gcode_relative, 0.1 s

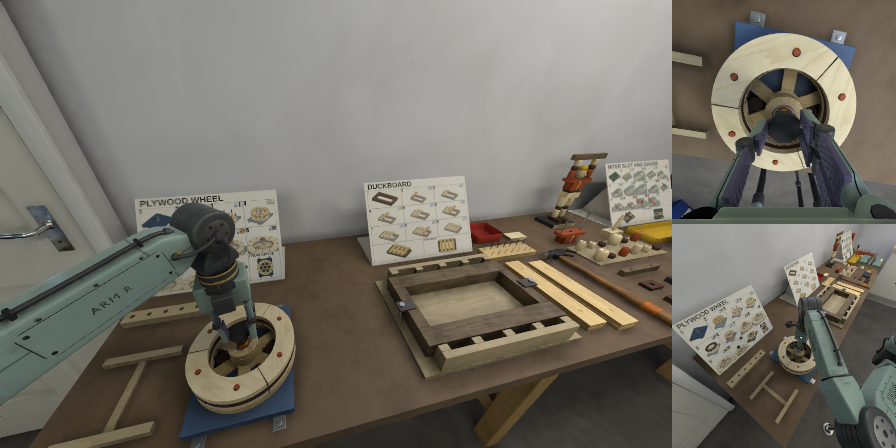R 582 116 114, 0 -1 -100, 18 -98 0, 39. Base. Camera 245 -19 535, 85 -19 -49, -21 -98 0

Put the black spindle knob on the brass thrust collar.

G91 G1 X0.0 Y0.0 Z0.0 A0.0 B0.0 C-11.5 S28.8
